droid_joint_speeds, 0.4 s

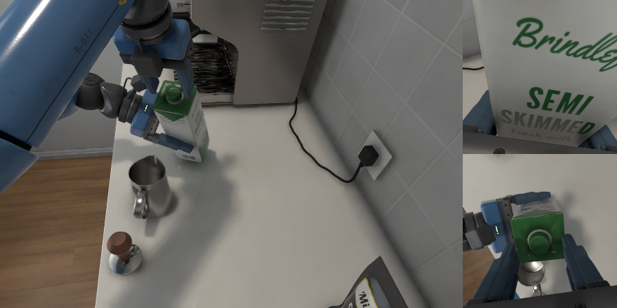R joints -27 55 59 0 -95 167, 706 98 269, 30 15 -94, 62 -78 8, 52. L joints 5 33 49 71 -51 75, 762 113 119, 65 -68 -33, -76 -56 -34, 71. Torso joints 818. Camera 486 -270 565, 50 46 -73, 75 -65 10

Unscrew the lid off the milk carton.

[0.00, 0.01, -0.15, 0.00, 0.14, 0.00, 0.79, 0.00, 0.00, 0.01, 0.00, 0.00, 0.00, 0.29, 0.000]
